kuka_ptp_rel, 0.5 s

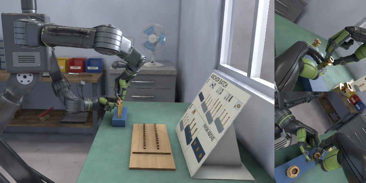R joints 88 34 -106 92 -56 54 112, 420 -59 118, -3 0 -100, -35 94 1, 10, tips 15 33 124, 26 59 126, 6 56 124, -10 43 56, -22 42 51. L joints 15 5 -79 91 112 90 -5, 412 -54 80, 89 -44 -14, -44 -90 0, 12, tips 15 -32 124, 24 -59 125, 6 -59 125, -10 -43 56, -22 -42 51. Torso joints 439. Base. Camera 186 -1312 441, 24 94 -23, 97 -24 2

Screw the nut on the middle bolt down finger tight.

R: PTP_REL {A1 -1.28, A2 -3.39, A3 2.12, A4 -5.48, A5 2.44, A6 8.88, A7 -10.76}
R: GRIP(23.7)
R: SET_thumb({thumb_x -4.8, thumb_y -28.4, thumb_z 7.9})
R: SET_index({index_x 4.1, index_y 25.4, index_z 6.0})
R: SET_middle({middle_x 0.2, middle_y 14.3, middle_z 3.9})
R: SET_ring({ring_x 0.4, ring_y -0.6, ring_z 1.1})
L: GRIP(0.2)
